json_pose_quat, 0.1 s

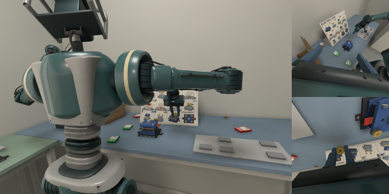R 455 -256 125, 35 -1 -94, 2 100 0, 25. L 330 230 428, 48 -67 -56, -85 -51 -12, 110. Base. Camera -403 -414 419, 91 36 -20, 35 -93 -8
{"right": {"position": [0.455, -0.256, 0.125], "rotation": [0.177, 0.007, 0.984, -0.002], "gripper": 0.025}, "left": {"position": [0.330, 0.230, 0.428], "rotation": [0.183, 0.754, -0.461, 0.431], "gripper": 0.110}, "base": [0.000, 0.000, 0.000]}

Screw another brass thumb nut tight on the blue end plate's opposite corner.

{"right": {"position": [0.440, -0.215, 0.134], "rotation": [0.177, -0.076, 0.981, 0.000], "gripper": 0.015}}
